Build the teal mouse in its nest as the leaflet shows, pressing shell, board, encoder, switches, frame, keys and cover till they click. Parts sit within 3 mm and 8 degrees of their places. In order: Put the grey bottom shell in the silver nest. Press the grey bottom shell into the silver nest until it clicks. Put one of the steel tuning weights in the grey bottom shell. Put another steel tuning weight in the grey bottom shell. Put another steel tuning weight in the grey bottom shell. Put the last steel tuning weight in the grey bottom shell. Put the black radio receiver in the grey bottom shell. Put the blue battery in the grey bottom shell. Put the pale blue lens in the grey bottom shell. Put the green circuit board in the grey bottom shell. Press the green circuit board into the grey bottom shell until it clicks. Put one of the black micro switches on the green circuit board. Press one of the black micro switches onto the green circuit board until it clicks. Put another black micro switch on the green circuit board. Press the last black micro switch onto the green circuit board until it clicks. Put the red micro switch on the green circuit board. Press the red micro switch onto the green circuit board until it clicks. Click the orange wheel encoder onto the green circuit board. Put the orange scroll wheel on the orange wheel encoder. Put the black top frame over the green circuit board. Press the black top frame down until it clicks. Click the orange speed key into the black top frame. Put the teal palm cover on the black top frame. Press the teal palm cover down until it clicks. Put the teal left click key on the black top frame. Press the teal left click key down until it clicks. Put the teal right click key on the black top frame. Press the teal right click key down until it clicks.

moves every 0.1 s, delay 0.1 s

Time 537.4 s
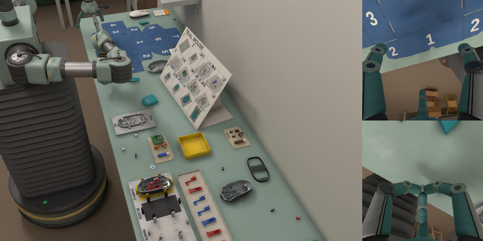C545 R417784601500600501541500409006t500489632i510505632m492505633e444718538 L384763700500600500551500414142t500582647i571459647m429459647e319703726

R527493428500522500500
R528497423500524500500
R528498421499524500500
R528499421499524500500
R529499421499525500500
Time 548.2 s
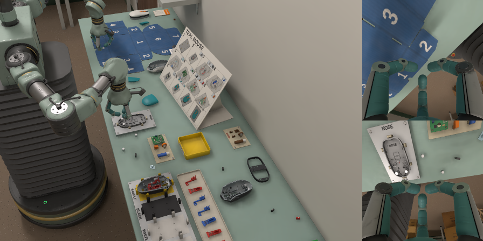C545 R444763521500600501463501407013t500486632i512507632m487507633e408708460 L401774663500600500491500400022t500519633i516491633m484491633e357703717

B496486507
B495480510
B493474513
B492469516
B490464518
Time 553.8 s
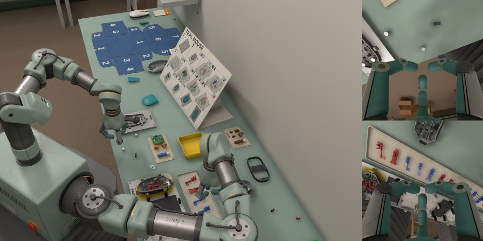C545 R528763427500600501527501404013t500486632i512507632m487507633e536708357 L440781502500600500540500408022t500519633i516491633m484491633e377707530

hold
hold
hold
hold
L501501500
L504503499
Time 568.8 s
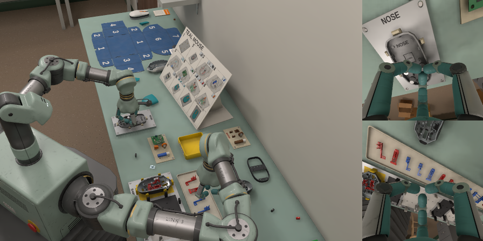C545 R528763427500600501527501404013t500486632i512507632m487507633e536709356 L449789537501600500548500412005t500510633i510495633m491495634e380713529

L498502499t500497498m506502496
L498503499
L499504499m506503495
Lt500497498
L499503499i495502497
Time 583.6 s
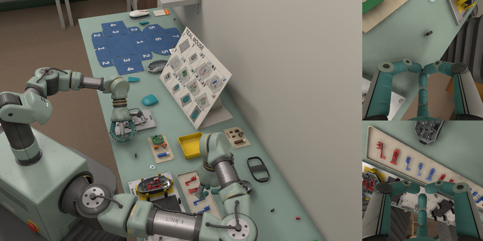C545 R528763427500600501527501404013t500486632i512507632m487507633e536709356 L445790508509578438511437423009t500511631i512496632m488494633e372728530

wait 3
L499499499
hold
hold
L499500499
L500502499
L499503499
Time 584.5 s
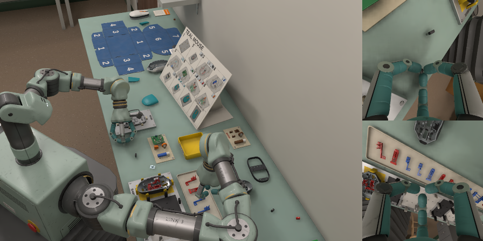C545 R528763427500600501527501404013t500486632i512507632m487507633e536709356 L444791508509578438511437423009t500511631i512496632m488494633e372728530

L499503499
L499503500
L499503500
hold
L499501499
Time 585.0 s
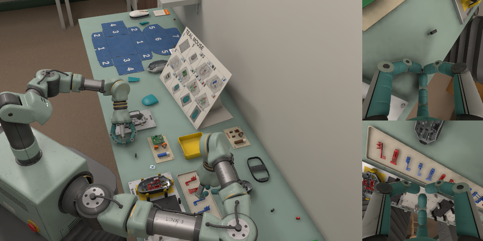C545 R528763427500600501527501404013t500486632i512507632m487507633e536709356 L445793508509578438511437423009t500511631i512496632m488494633e372729529

hold
hold
hold
Lt500501500i497499499m504501498
Lt500504501i500497500m500499499
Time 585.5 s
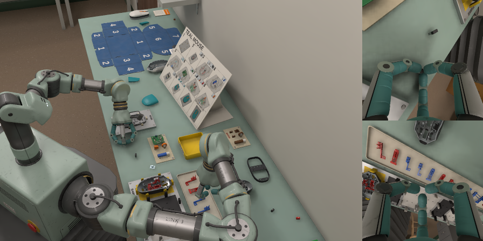C545 R528763427500600501527501404013t500486632i512507632m487507633e536709356 L445794508509578438511437423009t500511631i512496632m488494633e373729529

Lt500508501i504495500m496496499
Lt500508501i506494501m494496500
hold
hold
Lm499499500
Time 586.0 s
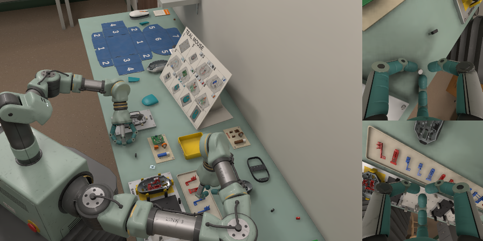C545 R528763427500600501527501404013t500486632i512507632m487507633e536709356 L445794508509578438511437423024t500520633i517490633m483491633e373729529

hold
L498497501
L498493502
L497487505
L497480507
L497474506502500500500
L497469504505500501500
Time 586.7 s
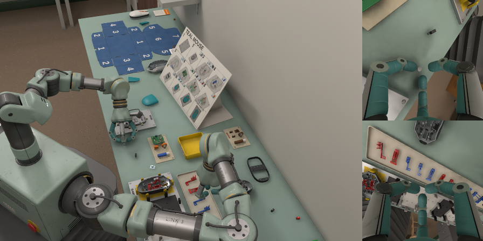C545 R528763427500600501527501404013t500486632i512507632m487507633e536709356 L444790510509578438511437423025t500520633i518490633m482490633e372726530

L497472500512500502500
L496480499519500503500
L495489497526500504500
L494494497529500504500
L494496497530500504500
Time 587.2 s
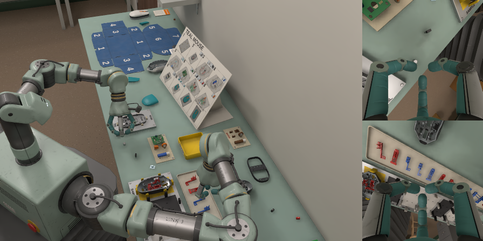C545 R528763427500600501527501404013t500486632i512507632m487507633e536709356 L443782511506590457513457411025t500520633i518490633m482490633e370715531

L494497497530500504500
L495497497528500504500
L496497498523500504500
L497497499516499503500
L498498499509500501500
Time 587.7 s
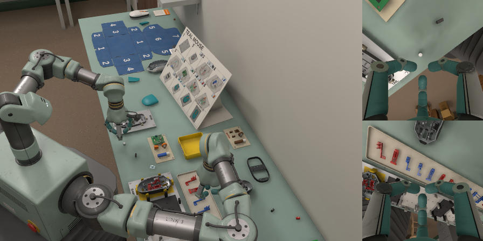C545 R528763427500600501527501404013t500486632i512507632m487507633e536709356 L441781511501600495515495401025t500520633i518490633m482490633e375705530

hold
hold
hold
hold
L499500499500501500500t500498499i498501499m502501499
L500502499500502500500t500496498i494503497m505503497
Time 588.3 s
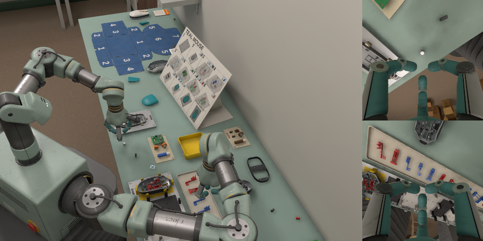C545 R528763427500600501527501404013t500486632i512507632m487507633e536709357 L441781511500600500515500401025t500520633i518490633m482490633e375704530

L502506498500505500500t500498500i498501499m502501499
L504510498500508500500t500501501i500500501m500500501
L506515497500510500500
L507519497500511500500
L505522497500509500500
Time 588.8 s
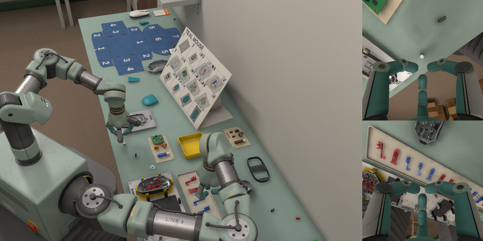C545 R528763427500600501527501404013t500486632i512507632m487507633e536709356 L443785510500600500506500400021t500519633i516491633m484491632e378707530

L503523498500507500500
L501520499
L500517500
L499512500
L499508500
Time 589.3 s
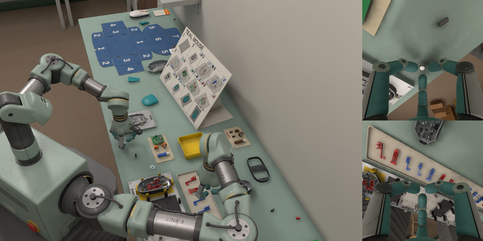C545 R528763427500600501527501404013t500486632i512507632m487507633e536709356 L445793510500600500498500400021t500519633i516491633m484491632e381711529

hold
hold
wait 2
L499500499
L499501499
L499502499
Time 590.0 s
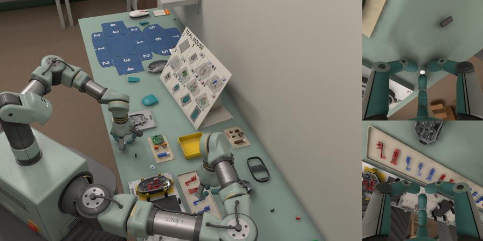C545 R528763427500600501527501404013t500486632i512507632m487507633e536709356 L445796510500600500498500400021t500519633i516491633m484491632e381713529

L498502500
L498502500
L498502500
L499503500
L499499500
hold
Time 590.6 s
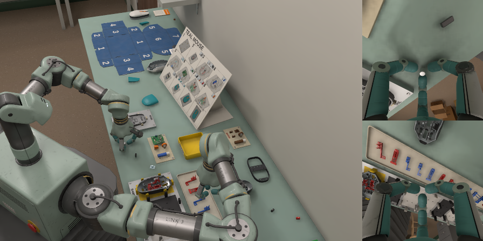C545 R528763427500600501527501404013t500486632i512507632m487507633e536709356 L445797510500600500498500400021t500519632i516491632m484491632e381714529

Li501499500m499499500
Lt500499500
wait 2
L498496499
L498494499
L498493500t500501500
L498493500
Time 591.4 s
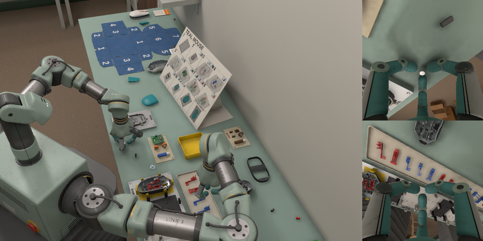C545 R528763427500600501527501404013t500486632i512507632m487507633e536709357 L445796510500600500498500400022t500518632i517490632m483490632e381713529

hold
hold
hold
hold
Lt500495500i496503500m504502500
hold
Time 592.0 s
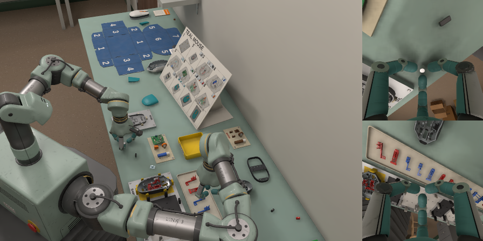C545 R528763427500600501527501404013t500486632i512507632m487507633e536709356 L444795510500600500498500400021t500518632i516490632m484490632e381712529

Lm504502500
Lt500496500i496502500m504503500
Lt500496500i496502500m504503500
Lt500496500i496502500m504503500
Lt500496500i496502500m504502500
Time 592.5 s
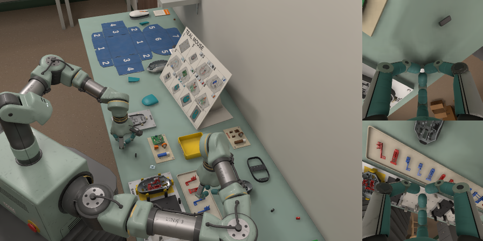C545 R528763427500600501527501404013t500486632i512507632m487507633e536709356 L444795510500600500498500400008t500511633i510494633m490494633e381712529

Lt500501500i499500500m501500500
Lt500499498i497502497m503501497
Lt500497497i495503496m505503496
L499498500m504502497
L499494500t500497499
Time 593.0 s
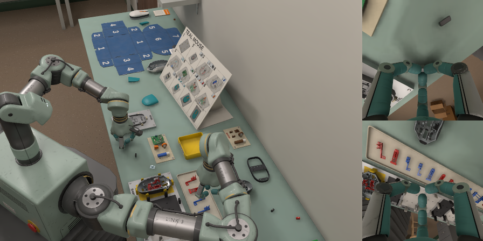C545 R528763427500600501527501404013t500486632i512507632m487507633e536709357 L444794510500600500498500400006t500511632i509494632m491495632e381712529

L499487501
L499478503500499500500
L500474510500494500500m504503498
L502474521500488500500
L504480536500480500500
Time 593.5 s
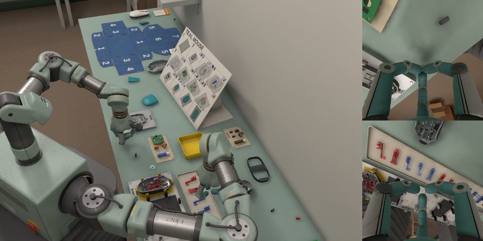C545 R528763427500600501527501404013t500486632i512507632m487507633e536709356 L445787513500600500503500400005t500511632i509494632m491495632e379707529

L506487551500472500500
L507494556500469500500
L506497554500470500500
L505498542500476499500
L503498528501484499500
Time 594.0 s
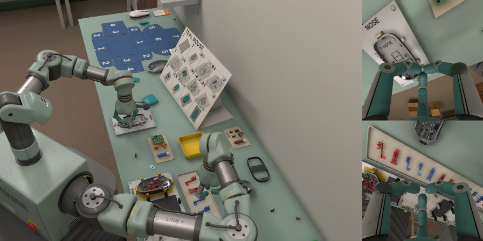C545 R528763427500600501527501404013t500486632i512507632m487507633e536709356 L448784533500600499541499409005t500511633i509494632m491495633e380708529

L501500515501491499500
L500503507
L499504502t500497498i497503498
hold
hold
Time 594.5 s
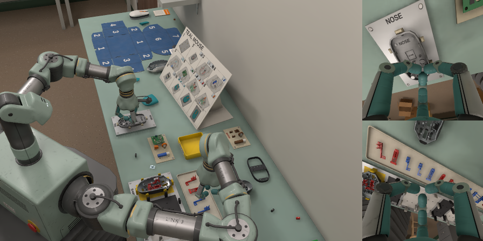C545 R528763427500600501527501404013t500486632i512507632m487507633e536709356 L449785537500600500548500412005t500511633i510495632m491495633e380709529

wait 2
L498500500500499500500
L497502500
L497505501
L497506500
L498506500
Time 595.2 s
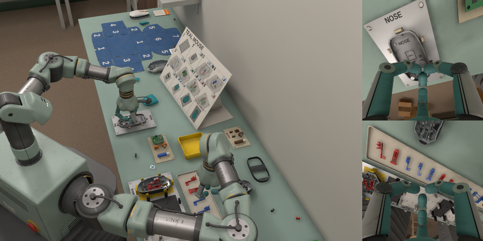C545 R528763427500600501527501404013t500486632i512507632m487507633e536709356 L448787537500600500549500413005t500511633i510495633m491495633e380710529

L499506500
L499505500
L499504499
L499503499
L499502499
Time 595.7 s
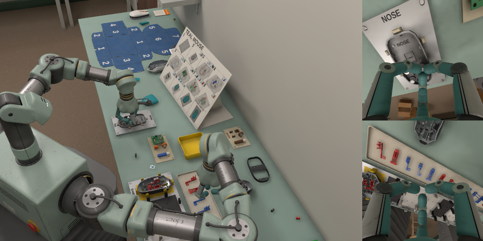C545 R528763427500600501527501404013t500486632i512507632m487507633e536709356 L448789537500600500549500413005t500511633i510495633m491495633e380711529

L498502499
L498502500
hold
hold
hold
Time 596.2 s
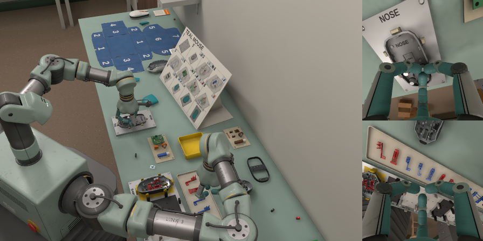C545 R528763427500600501527501404013t500486632i512507632m487507633e536709356 L448790537500600500549500413005t500511633i510495633m491495632e380712529

hold
hold
hold
L499500499
hold
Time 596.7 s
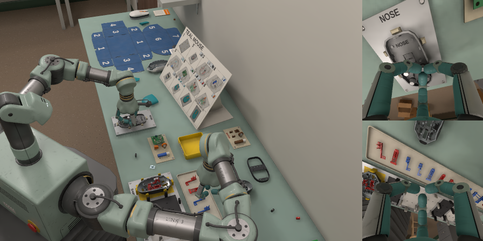C545 R528763427500600501527501404013t500486632i512507632m487507633e536709356 L448790537500600500549500413005t500511632i510495633m491495632e380712529

hold
hold
hold
hold
Li497502498m502502498
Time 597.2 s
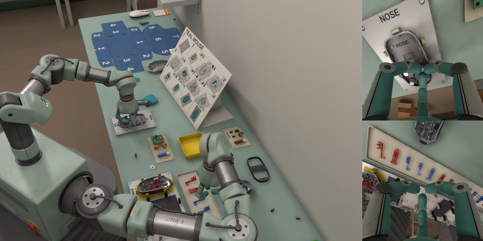C545 R528763427500600501527501404013t500486632i512507632m487507633e536709356 L448790537500600500549500413005t500511632i510495633m491495632e380712529

Lt500499499i499501499m501501499
Lt500501500i501500500m499500500
Lt500503500i502499500m498499500
Lt500504500i503498500m497498500
Lt500502500
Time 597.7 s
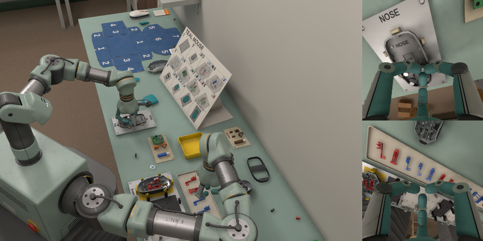C545 R528763427500600501527501404013t500486632i512507632m487507633e536709356 L448791537500600500549500413008t500513632i511495632m490495632e380712529

Lt500501500
L498495500m499499500
L498490499
L499482496
L500477490
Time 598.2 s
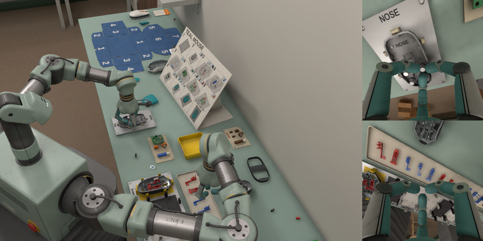C545 R528763427500600501527501404013t500486632i512507632m487507633e536709356 L448789537500600500549500413013t500514632i513493632m488493632e380711529

L501476478500501500500
L502479465
L504486449500502500500
L506492437500502500500
L506497428500503500500
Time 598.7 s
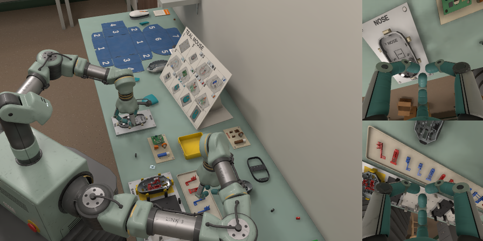C545 R528763427500600501527501404013t500486632i512507632m487507633e536709356 L450782525500600500547500412013t500514632i513493632m488493632e381706529

L506498427500503500500
L505499433500503500500
L504499444
L502501460
L501502475499501500500
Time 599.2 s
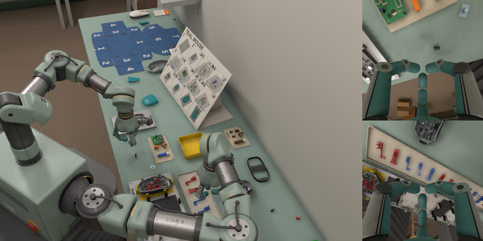C545 R528763427500600501527501404013t500486632i512507632m487507633e536709357 L452781498500600501544501410013t500514632i513493632m488493632e390706526

L500505487
L499506494
L499505498
hold
hold
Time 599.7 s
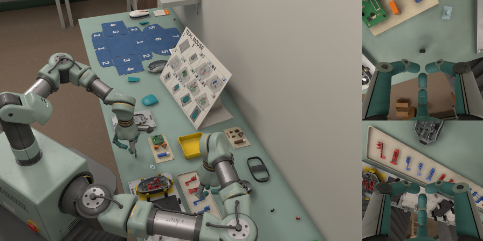C545 R528763427500600501527501404013t500486632i512507632m487507633e536709357 L452784493500600500543500410013t500514632i513493632m488493632e392708525

hold
L501501499500498500500t500504500i504497500m496498500
L503502499500497500500t500505500m495497500
L507506499500494500500
L509509499500493500500
L508514499500494500500
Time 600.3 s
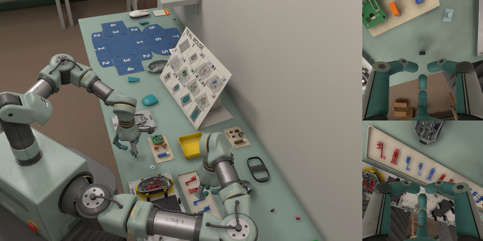C545 R528763427500600501527501404013t500486632i512507632m487507633e536709357 L454785493500600500546500411021t500519632i516491632m484491632e393709525

L504517499
L501517500
L499515499500499499500
L499511500
L499507500
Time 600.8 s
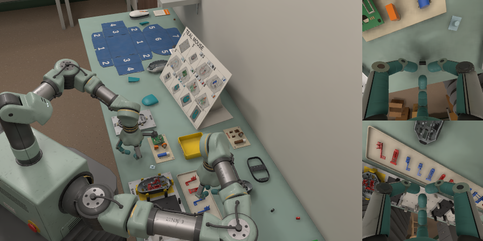C545 R528763427500600501527501404013t500486632i512507632m487507633e536709357 L456791493500600500551500414023t500519632i517490632m483490632e396714524

hold
hold
hold
hold
L498499499500499500500t500495500i496502500m504502500
L498499499501498500500
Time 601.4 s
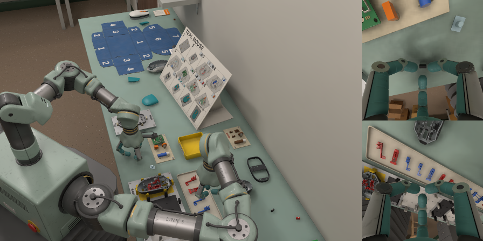C545 R528763427500600501527501404013t500486632i512507632m487507633e536709357 L456794493500600500551500414023t500519632i517490632m483490632e395715524

Lt500495500i496502500m504502500
Lt500499500i499501500
Lt500499499i498502498m502501499
Lt500499498i497503497m502501498
Lt500497498i496504497m503502498
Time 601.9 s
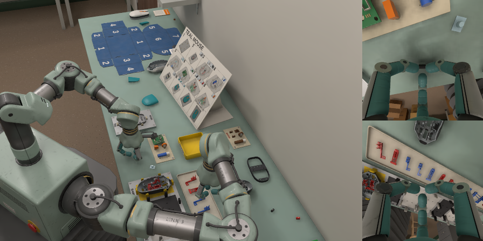C545 R528763427500600501527501404013t500486632i512507632m487507633e536709357 L456794493500600501553500415014t500516632i513491632m488493632e396715524

hold
L499495499e500501500
L499490500i497504498e500499500
L498482501
L497475505500499500500
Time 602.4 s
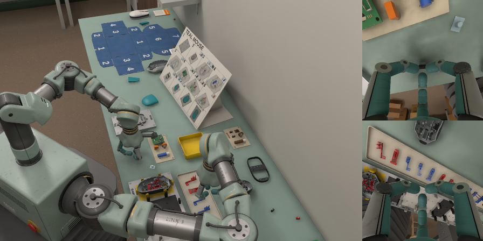C545 R528763427500600501527501404013t500486632i512507632m487507633e536709357 L456791493500600501553500415012t500515632i513491632m490494630e395714524

L494471514500498500500
L490472526499496500500
L485479542500494500500
L481486555500492500500
L478493566500490500500
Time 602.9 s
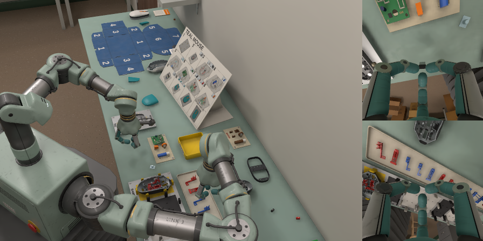C545 R528763427500600501527501404013t500486632i512507632m487507633e536709357 L452782505500600500558500418012t500515632i513491632m490494630e387708527

L477496570500490500500
L477498566500490500500
L480499558500492500500
L484502544501493500500
L489505530
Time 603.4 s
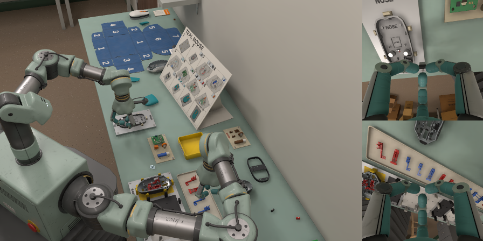C545 R528763427500600501527501404013t500486632i512507632m487507633e536709356 L445782529500600500567500426012t500515632i513491632m490494630e377707530

L493508516
L496509507500499500500
hold
L498503500i498505498
hold
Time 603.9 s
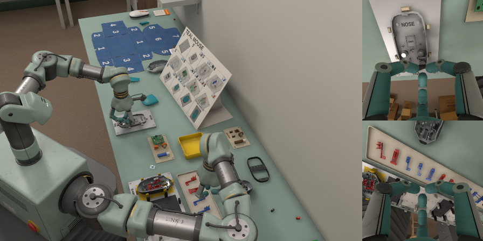C545 R528763427500600501527501404013t500486632i512507632m487507633e536709356 L443785535500600500569500428012t500515633i513491632m490494630e374709530

hold
hold
L499500500
L500501500501499500500
L501503500
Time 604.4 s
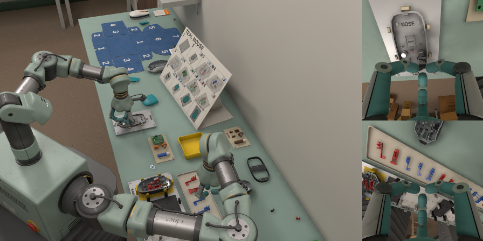C545 R528763427500600501527501404013t500486632i512507632m487507633e536709356 L443785535500600500570500428012t500515633i513492633m490494630e374709530

L501504500
L501505500501499499500
L500506500
L499505500
L498504500501500500500
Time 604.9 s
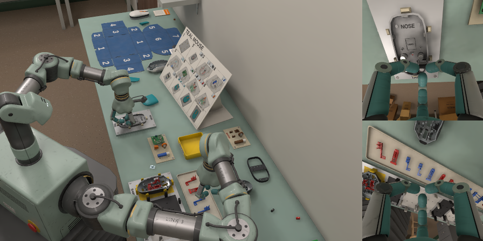C545 R528763427500600501527501404013t500486632i512507632m487507633e536709356 L444787535500600501570501429012t500515633i513492633m490494630e375710530

L498502499
L498502499
L498502499
L498503499
L498504499
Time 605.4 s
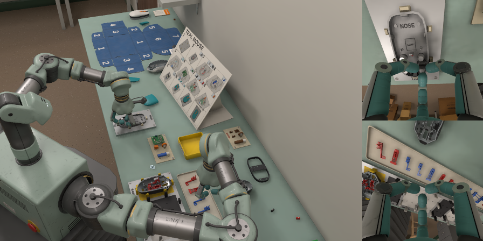C545 R528763427500600501527501404013t500486632i512507632m487507633e536709356 L444789535500600502570501429012t500515633i513492633m490494630e375711530

L498504499
hold
hold
hold
hold
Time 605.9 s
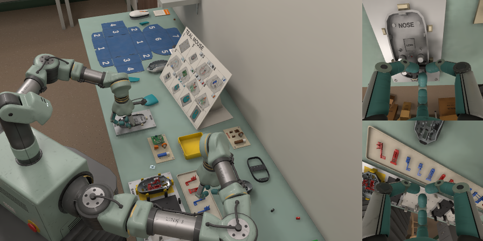C545 R528763427500600501527501404013t500486632i512507632m487507633e536709356 L443790535500600502570501429013t500515633i513492633m490494630e375712530

Lt500498499i498504498
Lt500499499i499501499
Lt500501500i501500500m499500500
Lt500502500i502499500m498499500
hold
